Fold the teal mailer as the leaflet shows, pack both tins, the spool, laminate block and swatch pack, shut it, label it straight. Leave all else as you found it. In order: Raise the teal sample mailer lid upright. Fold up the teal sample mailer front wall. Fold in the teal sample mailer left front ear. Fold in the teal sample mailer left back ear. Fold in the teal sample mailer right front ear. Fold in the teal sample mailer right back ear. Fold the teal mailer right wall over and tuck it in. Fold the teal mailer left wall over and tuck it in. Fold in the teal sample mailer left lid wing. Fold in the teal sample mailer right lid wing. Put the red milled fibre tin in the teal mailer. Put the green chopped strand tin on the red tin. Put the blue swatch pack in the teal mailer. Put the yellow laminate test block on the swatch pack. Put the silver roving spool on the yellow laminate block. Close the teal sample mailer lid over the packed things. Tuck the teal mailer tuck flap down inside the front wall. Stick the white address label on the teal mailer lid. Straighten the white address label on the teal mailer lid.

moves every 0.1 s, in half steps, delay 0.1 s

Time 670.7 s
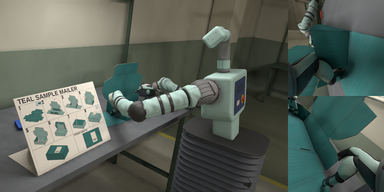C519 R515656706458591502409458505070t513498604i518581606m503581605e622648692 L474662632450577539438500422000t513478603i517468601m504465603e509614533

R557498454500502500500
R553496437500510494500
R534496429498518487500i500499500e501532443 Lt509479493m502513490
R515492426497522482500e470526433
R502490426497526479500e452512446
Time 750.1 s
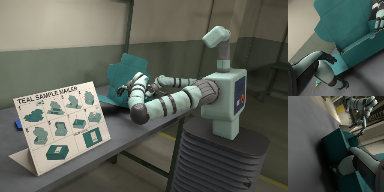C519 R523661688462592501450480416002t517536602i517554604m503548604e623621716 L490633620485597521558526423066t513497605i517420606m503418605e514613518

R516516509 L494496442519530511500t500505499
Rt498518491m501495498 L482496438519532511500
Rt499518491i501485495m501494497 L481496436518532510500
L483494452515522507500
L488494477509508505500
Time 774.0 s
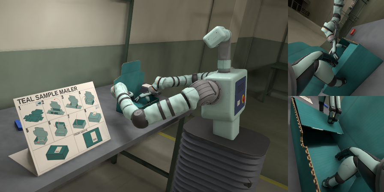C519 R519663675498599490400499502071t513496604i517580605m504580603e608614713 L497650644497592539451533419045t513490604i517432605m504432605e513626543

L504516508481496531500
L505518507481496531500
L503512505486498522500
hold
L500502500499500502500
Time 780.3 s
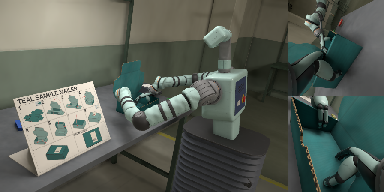C519 R519663675499599490400499502069t512500604i517580605m503582604e609614713 L495659640481592533450520416004t513467602i518451604m504449605e515628540

L500522506500500503500t502486494i499510496
hold
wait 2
R503522500 L499516504
R503524500e506502490 L499518504e513498506
Re509496484 Le519490508
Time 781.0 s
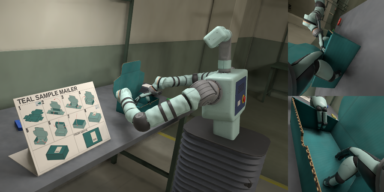C519 R519663675499599490400499503069t512499604i517580605m503581603e609613713 L495660640481592534450520416004t511467602i517451604m504450605e516628540

R506524500e510492479 Le522486511
Re509490477 Le525484514
Re508488475 Le527480515
Re508486475 Le525480514
R506522500e507488477 L500516503e522482514
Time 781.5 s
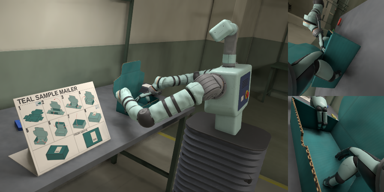C519 R519663675499599490400499502069t512499604i517580605m503581604e610607707 L495660640481592534450520416004t512467602i517451604m504450605e521622542

Re506492481 Le521486512
R504520501e504496485 L500514506e515490510
Re503502490 Le509496508
L500514503499500502500
hold
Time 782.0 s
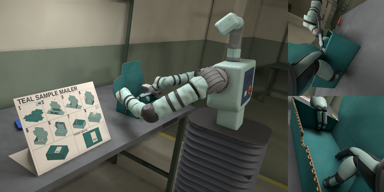C519 R519663675499599490400499502069t512499604i517580605m503581604e610604705 L495660640480592534450520416004t512467602i517451604m504450605e524618544

hold
L499500504t502492498i500505499m500503499
L499486504t500499500i500501500m500501500
L499486504t500501500i500499500m500499500
L500488503t499500499i500498499m500498499
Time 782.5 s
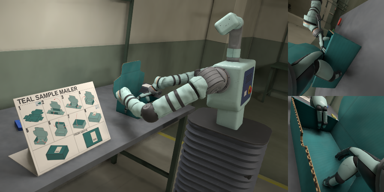C519 R519663675499599490400499502070t512498604i517580605m503580603e610604705 L495659640480592533450520416007t512469603i517451605m504450605e523618544

L502484501t499500499i500497500m500497500
L503472500t499501499i500497500m500497500
R507520498 L504450498t500509501i500491501m500492501
L505430494t501515501i500490501m500490500
L506416490t501512501
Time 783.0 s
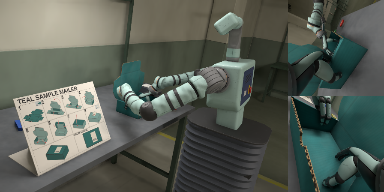C519 R519663675499599490400499502069t512498604i517580605m503580603e611604705 L495650640480592533450519416019t511475603i517444605m504443605e520613540

L506416490500498497500t501507501i500495500m499495500
L501446490505488491500
L494478492509478484500
L491494495510472479500
L491498495511470481500
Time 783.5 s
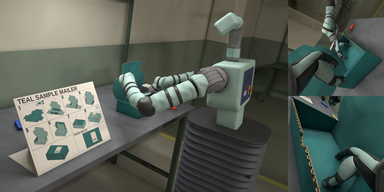C519 R519663675499599490400499502069t512498604i517580605m503581603e610604705 L495636637483592535462527411036t512485604i518437605m503436605e519609535

L491498495511472481500
L490496494511472481500
L491496492511470481500
L492498494511472481500
L491498495511472481500
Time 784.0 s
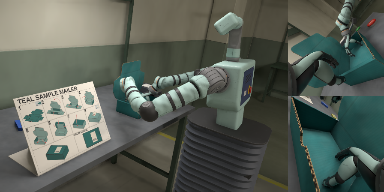C519 R519663675499599490400499502069t512498604i517580605m503581603e610604705 L493635635490591541494540409036t512485605i518437605m503436605e522612529

L492496494511470481500
L492496494511470481500
L492498494511472481500
L491498495511472481500
L491496495511470481500
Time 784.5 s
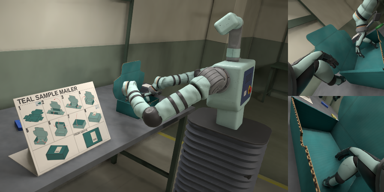C519 R519663675499599490400499502069t512498604i517580605m503581603e610604705 L491635633495587548527548416036t512485605i518437605m503436605e527617526

L492496494511470481500
L492498494511472481500
L492498494510472482500
L492498494510470482500
L491496495511470481500
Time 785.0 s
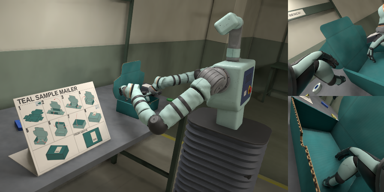C519 R519663675499599490400499502069t512498604i517580605m503581603e610604705 L488634631496583556557548433036t512485605i517437605m503436605e535627527

L491498495510470479500
L492498494508470481500e539538531
L494496495510472482500e541536532
L494496495510472482500
L494498495511470481500
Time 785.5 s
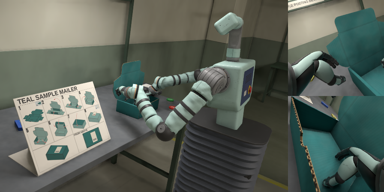C519 R519663675499599490400499502069t512498604i517580605m503581603e610604705 L486633629495577563581540457036t512485605i517437605m503436605e545636535

L491498495511470481500
L491498495510470482500
L494496495510472482500
L494496495510472482500
L492498494510470479500e523510538
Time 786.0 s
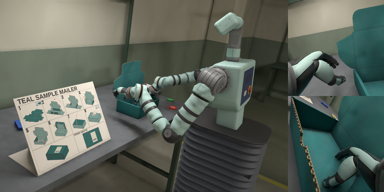C519 R519663675499599490400499502069t512498604i517580605m503581603e610604705 L484632627490572569595527486036t512485605i517437605m503436605e554642545

L494498495510470479500e507504522
L493496496510470482500e495498509
L493496496510472482500e489496507
L494496495511472481500e488494505
L491496495510476482500e490494512
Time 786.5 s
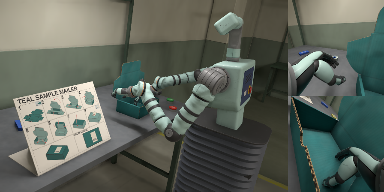C519 R519663675499599490400499502069t512498604i517580605m503581603e610604705 L481632626484567573599508515036t512485605i517437605m503436605e554642549

L479496503505498488500e476488501
L470498511502522494500e453478481
L464498511501534498500e442470469
L463500513502538501500e441464468
L463498513502538501500
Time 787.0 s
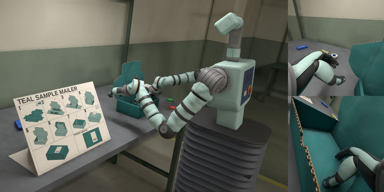C519 R519663675499599490400499502069t512498604i517580605m503581604e610604705 L475631628497565576600500504036t512485605i517437605m503436605e542635544

L466496513503534500500
L478496507503522500500
hold
hold
hold
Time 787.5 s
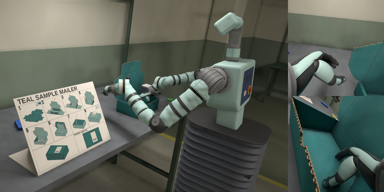C519 R519663675499599490400499502069t512498604i517580605m503581603e611604705 L469631630512564576599500484036t512485605i517437605m503436605e535629542

hold
hold
L500500500
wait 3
L498498514500510500500
L498498527500522500500
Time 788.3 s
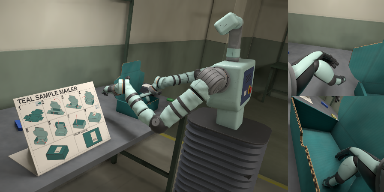C519 R519663675499599490400499502069t512498604i517580605m503581604e610604705 L469631631515564576598500481036t512485605i517437605m503436605e534629542

L498498530500524500500
L501498533501524498500
L516498540501518498500
L533498541500512500500
L552498513
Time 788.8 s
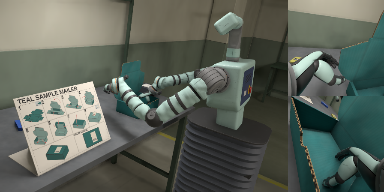C519 R519663675499599490400499502070t512498604i517580605m503580603e611604705 L473631640529563572593500463036t512485605i517437605m503436605e530625547

L568498479
L566500475499492502500
L554498488497486500500
L536496504497486500500m500502500
L524496515497486500500m501503500
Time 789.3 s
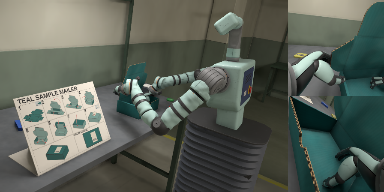C519 R519663675499599490400499502070t512497604i517580605m504580603e611604705 L487631637522565573596500471038t512485605i517434605m503434605e539632541

L523494522497484500500i501504500
L526494528497482500500m501503499
L533492536494478500500i501505500
L534490540494474500500m500502500
L524492531497482500500i501507500m499500500
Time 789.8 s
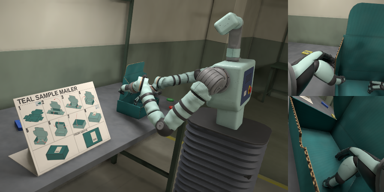C519 R519663675499599490400499502070t512497604i517580605m503580603e611604705 L494630643507567573600500491037t513485605i517433605m504438605e546637552

Lm499499501
Li501507500
Li501506500m500499500
hold
L502498510499498502500i500503499
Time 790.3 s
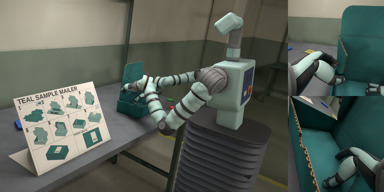C519 R519663675499599490400499502070t512497604i517580605m504580603e611604705 L495629645505568573600500493035t512485605i518439606m503437605e547638554

L511496527497486500500i500502499e501496530
L516494543494474498500i500501499e501492548
L510496550493470499500e498486558
L503498552494468500500i500499500e495480561
L494498550496468499500i500498500e492476562
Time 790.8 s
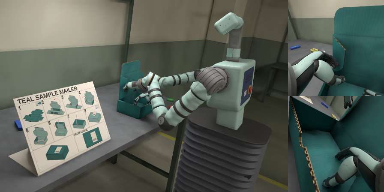C519 R519663675499599490400499502070t512498604i517580605m504580603e610604705 L497629655489571570599500516034t513485605i518440605m503437605e547635567

L487498546496468499500i500497500e488470561
L482498540497466500500i501497501e489468559
L482498534499466502500e493466554
L482498524500472500500i501497501e498472546
L486498517500480500500
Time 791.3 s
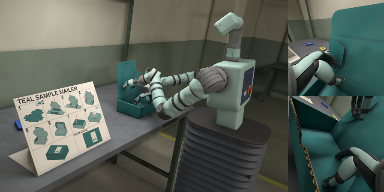C519 R519663675499599490400499502070t512498604i517580605m504580603e610604705 L492629664469572562589500545035t513485605i518438605m503437605e545627582

hold
L503498497i500497500
L524500468500508500500
L538500440498518499500i500496500
L523502423496524499500e495538417
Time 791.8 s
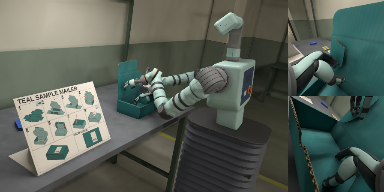C519 R519663675499599490400499502070t512498604i517580605m504580603e610604705 L496629658470572562590500543036t513485605i518436605m503437605e548631577

L497504416496526499500e471522402
L466506419496528499500e459506397
L452506430497526497500i500501500e457494406
L468502460498516499500i500502500
L490500487
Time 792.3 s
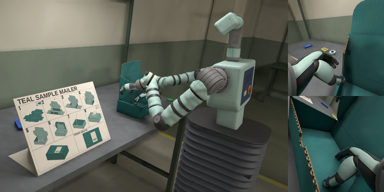C519 R519663675499599490400499502070t512497604i517580605m504580603e611604705 L490630640485574565597500523036t513485605i518435605m503436605e540633554

hold
hold
hold
L489486504491506511500t500502500i500498500m500498500
L479474506482512521500t500508500i500493500m500492500
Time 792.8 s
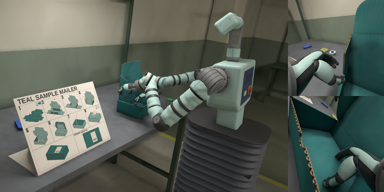C519 R519663675499599490400499502070t512498604i517580605m504580603e610604705 L489629640483576563598504521036t512485605i518436605m503436605e538632554

L477470509479514524500t500513500i500487500m500487500
L475468508481514526500t501519499i500484500m500483500
L475468508482516524500t502520498i500484499m500482500
L478470507482516524500t502519496m500486500e462464492
L478468507481514526500t502515495i500494499e464464493
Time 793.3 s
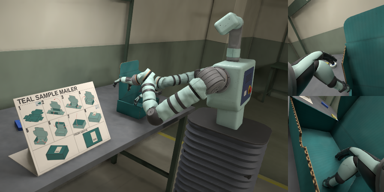C519 R519663675499599490400499502070t512497604i517580605m504580603e611604705 L482621642473581552595530504081t513511603i518415605m503413606e529624553

L475468508481514526500t501509495i500496499e467464496
L475470508482514524500e468464494
L476470506481514523500t501498500
L478470507479514524500t498495502
L477470509481514526500t501492504
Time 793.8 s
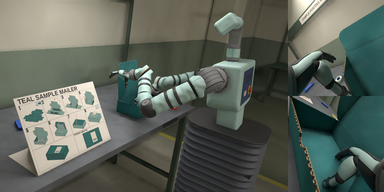C519 R519663675499599490400499502070t512498604i517580605m504580603e611604705 L475613643459582541585550484081t513519599i518411604m503410605e521614551

L477470509481514526500t498491504
L478470507482516524500t500494503
L478470507482516524500t501497502
L481466513485512524500t501499501
L500452531495506522500e488470524
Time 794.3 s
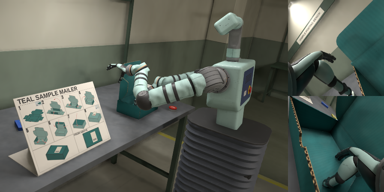C519 R519663675499599490400499502070t512497604i517580605m504580603e611604705 L469604645445576533567564464081t513511603i518411604m503410605e515604550

L520444554504502517500
L537460574508502515500
L542486580508500512500
L527498552506500508500
L513500522
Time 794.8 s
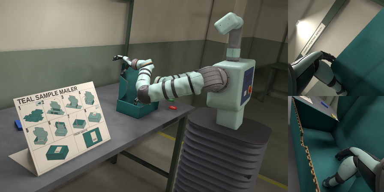C519 R519663675499599490400499502070t512497604i517580605m503580603e611604705 L476596661436567537558574466081t510510603i518411604m503410605e517604565

hold
L498498499500500500500t502500500
Lt501500500
hold
L505508515505500507500e504502508
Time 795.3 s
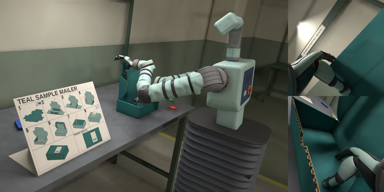C519 R519663675499599490400499502070t512498604i517580605m503580603e611604705 L476596662436567538558575466081t513511603i518411604m503410605e517604565

L517522535511500518500e513514524
L526526538515500526500t499500500e522526524
L527518518517500530500e519528508
L531510497518500531500e515530492
L535508483517500530500t500499500e514532483
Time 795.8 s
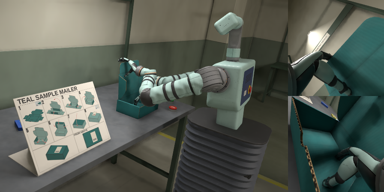C519 R519663675499599490400499502070t513498604i517580605m503580603e610604705 L482600667422544545538590478081t512511603i518411604m503410605e522610568

L541512477513502522500e515532479
L543520474508500512500e515530476
L540532474
L534542479i500506503
L520552488i500511505
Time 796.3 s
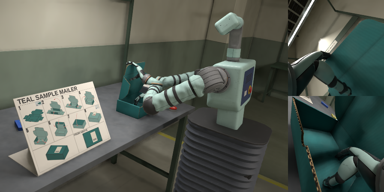C519 R520663675499599490400499503069t512499604i517580605m503581604e610604705 L494604661418531548528595485081t512510603i518397597m503410605e526618562

L503560497i499517508
L486560507499500502500i500522510m500501500
L480544512502500504500i500519507
L476536513504500508500i500514504
L469530515505500510500
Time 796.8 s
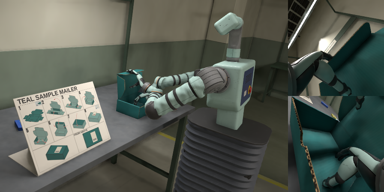C519 R519663675499599490400499503070t512497604i517580605m503580603e610604705 L492616662417527549524596486081t512510603i518416606m503410605e529622563

L467526517505500510500i500505501e499490526
L471522515505500510500i500504501
L481516510505500507500i500504501
Li500504501
L506494492495500493500i500504500
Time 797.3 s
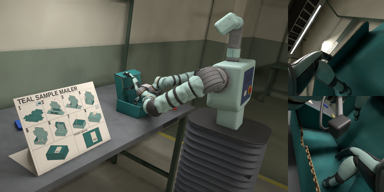C519 R519663675499599490400499502070t512498604i517580605m503580603e610604705 L487620665415518550516598491081t512510603i518414605m503410605e530621568

L527478481489500482500i500503500
L539470473485498474500
L542466472482498469500
L532458480480500468500i500505501e495498485
L515448489482500469500i500506501e489486504
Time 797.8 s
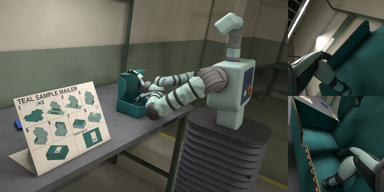C519 R519663675499599490400499502070t512498604i517580605m503580603e611604705 L497612659422544545538590478081t512510603i518416605m503410605e529622560

L527450484482500469500i500505501e501498508
L561464465480500468500i500496500e522520508
L558480465485500477500i500492499
L527492484
Li500497499
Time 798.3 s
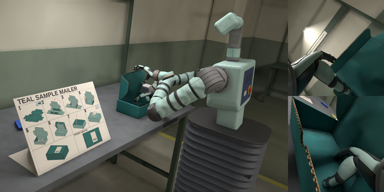C519 R519663675499599490400499502070t512498604i517580605m503580603e611604705 L507605653435565539556576467081t512510603i518412605m503410605e532625562

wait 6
Li500498499
hold
hold
hold
hold
Li500497499
hold
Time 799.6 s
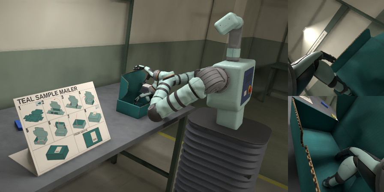C519 R519663675499599490400499502070t512498604i517580605m503580603e611604705 L507605653434565538556576467081t512510603i518412605m503410605e532625562

Li500497499
Li500499500
Li500501500
hold
hold
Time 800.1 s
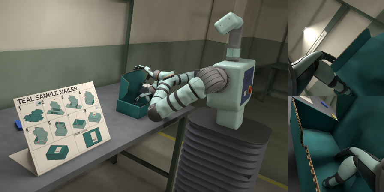C519 R519663675499599490400499502070t512498604i517580605m503580603e611604705 L507605653435565538556576467081t512510603i518411604m503410605e532625562

hold
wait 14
L505512488493506486500t500495501i500504501m500502500
L511526475486512473500t500492502i500509502m500505500
L513532469486516467500i500505501m500505500
L509534471487516468500i500503501m500505500e500508469
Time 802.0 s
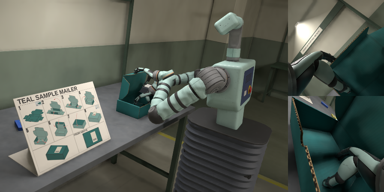C519 R519663675499599490400499502070t512498604i517580605m503580603e611604705 L510610648449578538565563457077t512504604i518415605m503414605e533627558

L504540480485514469500t500499500i500502500m500501500e495502475
L498550490482514469500t500493501i500507502m500503501
L488562505482514469500t500492501i500507501
L480572517482514469500t500492501i500506501m500506501
L478574523482514469500t501493500i499504500m500504500
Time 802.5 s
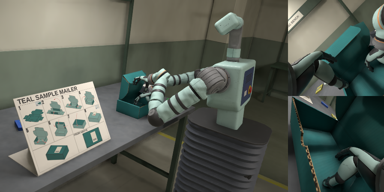C519 R519663675499599490400499502070t512498604i517580605m503580603e610604705 L509626647479593529572535440064t512496606i518423606m504416606e532627554

L479574524482512469500t501494500i500504500m500503500
L482582524481510470500t500508499i500496499m500502500
L483592523482510472500e490488521
L486598517487508478500e497494516
L490596512492504485500
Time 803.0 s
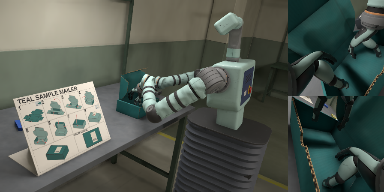C519 R519663675499599490400499502070t512497604i517580605m503580603e611604705 L506651652507599514570505429068t513501605i518420605m504419605e530624558

L495570506496502492500
L499540502
L499520502
L499514502
L500512500
